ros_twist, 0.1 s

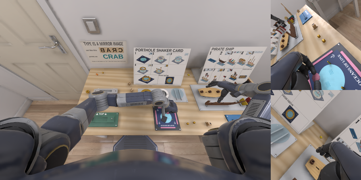R 402 -528 138, 0 0 -100, 98 18 0, 96, tips 15 -12 123, 21 106 124, 4 106 125, -13 107 122, -28 104 102. L 299 -226 46, 0 1 -100, -1 100 1, 7, tips 18 -31 107, 18 -61 108, 6 -45 63, -10 -43 56, -22 -41 51. Base. Head 0 58. Camera 101 -4 666, 53 0 -85, 0 -100 0

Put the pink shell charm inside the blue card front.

right_twist: {linear: {x: 0.000, y: 0.000, z: 0.000}, angular: {x: 0.00, y: 0.00, z: 0.00}}
right_gripper: {position: 0.096}
right_thumb: {thumb_x: 0.000, thumb_y: 0.000, thumb_z: 0.000}
right_index: {index_x: 0.000, index_y: 0.000, index_z: 0.000}
right_middle: {middle_x: 0.000, middle_y: 0.000, middle_z: 0.000}
right_ring: {ring_x: 0.000, ring_y: 0.000, ring_z: 0.000}
right_little: {little_x: 0.000, little_y: 0.000, little_z: 0.000}
left_twist: {linear: {x: -0.002, y: 0.002, z: -0.013}, angular: {x: 0.00, y: 0.00, z: 0.00}}
left_gripper: {position: 0.000}
left_thumb: {thumb_x: 0.000, thumb_y: 0.000, thumb_z: 0.000}
left_index: {index_x: 0.000, index_y: 0.000, index_z: 0.000}
left_middle: {middle_x: 0.000, middle_y: 0.000, middle_z: 0.000}
left_ring: {ring_x: 0.000, ring_y: 0.000, ring_z: 0.000}
left_little: {little_x: 0.000, little_y: 0.000, little_z: 0.000}
cmd_vel: {linear: {x: 0.000, y: 0.000}, angular: {z: 0.00}}
head: {pan: 0.00, tilt: 0.00}
